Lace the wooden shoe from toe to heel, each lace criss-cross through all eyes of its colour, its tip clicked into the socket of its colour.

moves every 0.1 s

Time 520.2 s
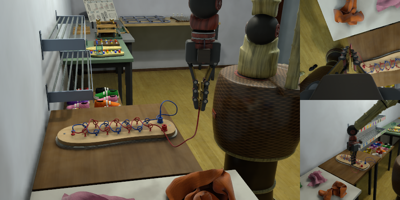C522 R534588460500600492400500508003e588463537

R484522532479513503500
R482520538478515504500
R482519541479515505500
R482518540481514506500
R483517537483512507500
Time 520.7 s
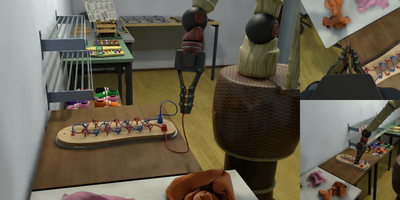C522 R526599477488590458405501530003e593465555

R484515534484510507500
R485514532484508507500
R486513531483506507500
R486512529482504508500e516537517
R485511528482502509500e491516504
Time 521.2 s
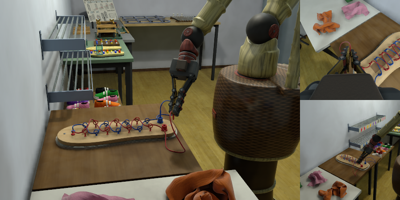C522 R519606492472572437409501541003e606485570

R484511527483501508500e472504497
R484510524484501508500e466507497
R488507520487501507500e471509499
R493503514491501505500e478508500
R498499508e488504500
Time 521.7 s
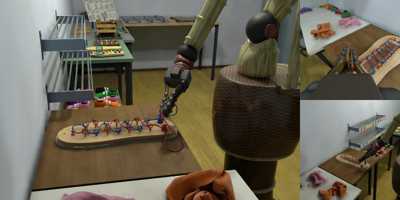C522 R512611503464551422409500542003e593488569

R500499503499500501500
R501499501500500501500
hold
hold
hold
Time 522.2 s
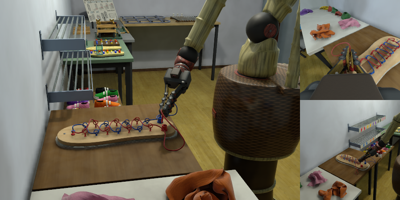C522 R512611504463550422409500542003e592489569

hold
hold
hold
hold
hold
R505502502
